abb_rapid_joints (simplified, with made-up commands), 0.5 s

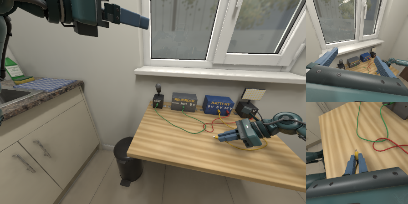R joints 61 84 -71 103 -54 52 -61, 453 -318 44, 32 66 -67, 89 -45 -1, 11. L joints 91 36 -36 117 -112 69 25, 446 54 468, 70 -71 -11, -72 -68 -18, 110. Torso joints 253. Base. Camera 120 -2 426, 86 -2 -50, -2 -100 0
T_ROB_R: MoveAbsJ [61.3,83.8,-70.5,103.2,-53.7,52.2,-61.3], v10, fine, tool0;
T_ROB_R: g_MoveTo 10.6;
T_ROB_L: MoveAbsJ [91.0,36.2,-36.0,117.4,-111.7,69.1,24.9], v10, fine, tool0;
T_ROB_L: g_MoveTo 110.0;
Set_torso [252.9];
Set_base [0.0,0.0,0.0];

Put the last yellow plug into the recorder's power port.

T_ROB_R: MoveAbsJ [73.4,75.6,-81.8,110.0,-99.9,37.2,4.7], v200, fine, tool0;
T_ROB_R: g_MoveTo 0.0;
T_ROB_L: MoveAbsJ [91.1,36.2,-36.0,117.3,-111.6,69.1,24.9], v10, fine, tool0;
Set_torso [251.9];
Set_base [0.2,-0.1,0.0];
